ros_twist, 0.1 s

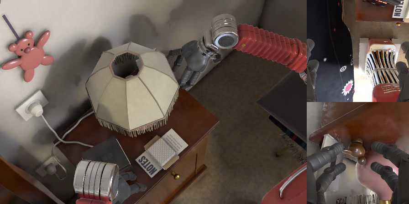R 733 -126 736, 31 56 -77, -87 50 1, 41, tips 18 -29 147, 18 28 147, -18 29 147, -18 -29 147. L 522 268 909, 0 0 -100, 0 -100 0, 126, tips 18 74 147, 18 -74 147, -18 -74 147, -18 74 147. Camera 275 285 1941, 33 -23 -91, -69 -72 -6

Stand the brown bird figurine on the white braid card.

right_twist: {linear: {x: 0.010, y: 0.001, z: -0.003}, angular: {x: 0.00, y: 0.00, z: 0.00}}
right_gripper: {position: 0.042}
right_thumb: {thumb_x: 0.000, thumb_y: 0.000, thumb_z: 0.000}
right_index: {index_x: 0.000, index_y: 0.000, index_z: 0.000}
right_middle: {middle_x: 0.000, middle_y: 0.000, middle_z: 0.000}
right_ring: {ring_x: 0.000, ring_y: 0.000, ring_z: 0.000}
left_twist: {linear: {x: 0.000, y: 0.000, z: 0.000}, angular: {x: 0.00, y: 0.00, z: 0.00}}
left_gripper: {position: 0.126}
left_thumb: {thumb_x: 0.000, thumb_y: 0.000, thumb_z: 0.000}
left_index: {index_x: 0.000, index_y: 0.000, index_z: 0.000}
left_middle: {middle_x: 0.000, middle_y: 0.000, middle_z: 0.000}
left_ring: {ring_x: 0.000, ring_y: 0.000, ring_z: 0.000}
